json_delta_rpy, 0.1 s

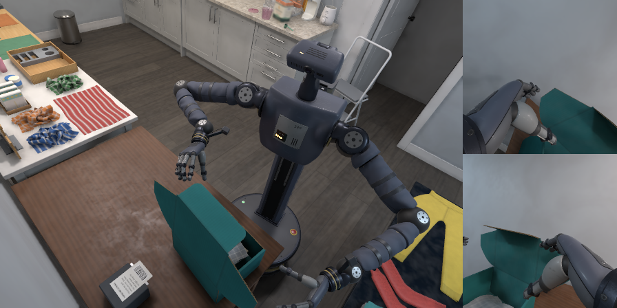R 500 -172 305, 59 55 -59, 74 -9 66, 96, tips 15 -10 124, 21 100 126, 4 104 125, -13 104 121, -28 101 104. L 638 243 259, 35 -93 -9, -94 -35 0, 96, tips 15 10 124, 21 -104 125, 4 -103 125, -12 -104 122, -28 -103 103. Base. Camera 993 201 1057, -63 -32 -71, -55 83 11

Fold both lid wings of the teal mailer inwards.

{"right": {"position": {"x": 0.4, "y": -5.6, "z": -2.2}, "rotation": {"roll": 3.5, "pitch": 0.8, "yaw": -1.0}}}
